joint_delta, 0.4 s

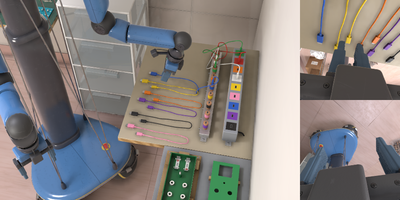R joints 7 4 112 0 -115 -7, 441 -261 221, 0 0 -100, 0 -100 0, 94. L joints 39 0 89 2 -107 5, 303 388 83, -22 -21 -95, 69 -72 0, 20. Torso joints 818. Base. Camera 1222 -356 1387, -51 37 -78, 62 79 -3

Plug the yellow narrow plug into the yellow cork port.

R501499501500500499500 L501544395505485500500 B500500500
